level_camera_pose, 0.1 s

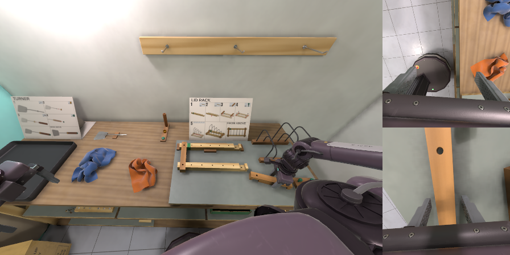R 436 673 284, 0 100 0, 27 0 96, 56. L -436 393 107, 0 100 0, 17 0 99, 110. Base. Camera 719, 0 70 71, 100 0 0
R609668321500600500527500596056 L391598277500600500517500599110 B500500500

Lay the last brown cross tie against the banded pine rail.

R609668321500600500527500596016
